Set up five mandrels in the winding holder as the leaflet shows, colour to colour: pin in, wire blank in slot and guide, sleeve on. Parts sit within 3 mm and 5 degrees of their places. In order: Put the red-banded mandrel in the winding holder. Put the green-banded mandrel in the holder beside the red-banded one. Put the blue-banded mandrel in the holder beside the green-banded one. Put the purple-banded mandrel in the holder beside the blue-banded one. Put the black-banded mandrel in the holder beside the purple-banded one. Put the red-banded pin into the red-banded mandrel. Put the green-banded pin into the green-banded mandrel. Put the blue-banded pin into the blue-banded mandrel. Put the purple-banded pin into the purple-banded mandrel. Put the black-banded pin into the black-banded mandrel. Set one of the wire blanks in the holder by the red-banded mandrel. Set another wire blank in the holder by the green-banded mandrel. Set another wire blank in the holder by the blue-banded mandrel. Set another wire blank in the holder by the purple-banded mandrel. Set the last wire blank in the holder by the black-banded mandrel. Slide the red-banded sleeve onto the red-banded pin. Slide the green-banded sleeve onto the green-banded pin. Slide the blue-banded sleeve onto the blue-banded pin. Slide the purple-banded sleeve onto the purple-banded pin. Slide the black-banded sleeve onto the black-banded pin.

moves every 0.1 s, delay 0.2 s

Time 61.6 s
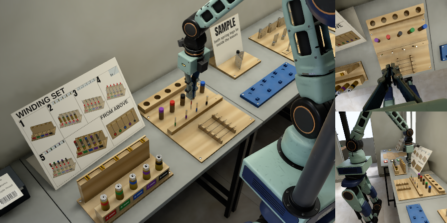C544 R520714492500600501572500569003e571582457

R469498458
R468498457
R468497458
R469497458
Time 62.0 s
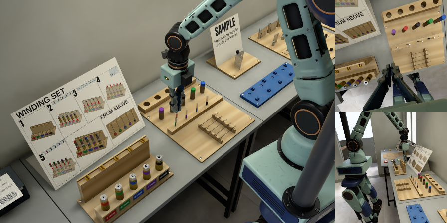C544 R507713473500600501572500569003e564581449

R469497458
R469497458
R469497458
R469497458e483507490
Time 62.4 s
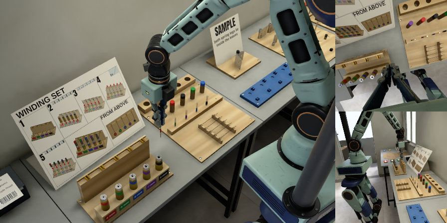C544 R493712454500600501572499569003e557582443

R469497458
R469497458
R469497458
R469497458
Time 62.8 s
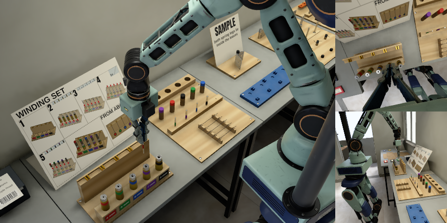C544 R480710435501600501572499569003e548585437

R469497458
R469497457
R469499458
R470502460
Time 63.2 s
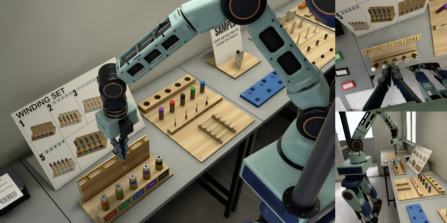C544 R466709416501600501572499569003e538591429

R476507467
R485511479
R493510491
hold
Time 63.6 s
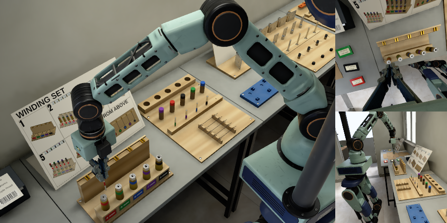C544 R456712402501600501572499569003e530599422

R499501500
R500500500
hold
R500501500
R500504499499500500500
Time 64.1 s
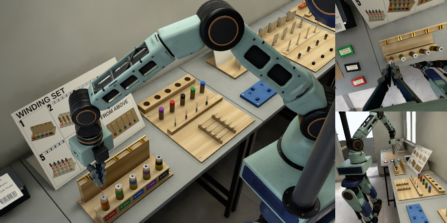C544 R456713402500600500572500569003e529600422

R500507499
R500507500
R500507500
R500507500
